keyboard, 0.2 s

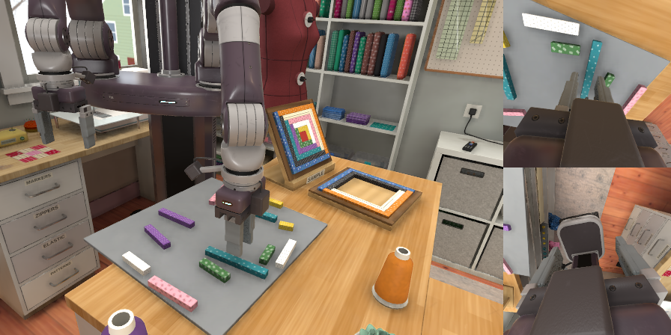R -412 269 703, 0 100 0, -99 0 15, 94. L -2 367 478, 1 100 1, -45 1 -89, 31. Base. Camera 1130, 2 41 91, 100 -5 0

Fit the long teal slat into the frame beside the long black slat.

L> a3 f1 s1
